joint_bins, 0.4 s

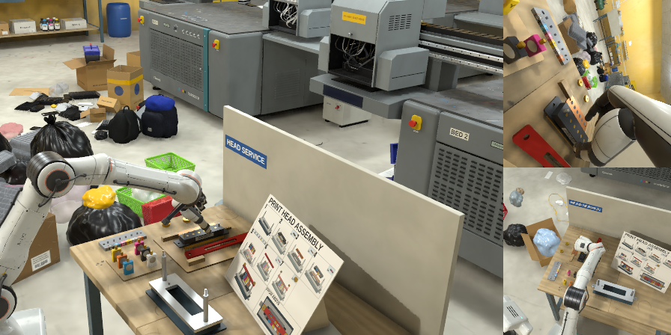R joints -15 26 87 41 54 -148, 716 316 75, 55 14 -82, -24 97 1, 33, tips 22 29 177, 22 104 178, 9 61 105, -14 57 94, -30 55 85. Torso joints 364. Base. Camera 220 -1445 1055, 33 86 -39, 94 -35 3

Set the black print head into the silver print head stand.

128 135 135 143 120 111 61 128 128 128 128 128 128 128 128 128 128 128 128 128 128 128 128 128 128 128
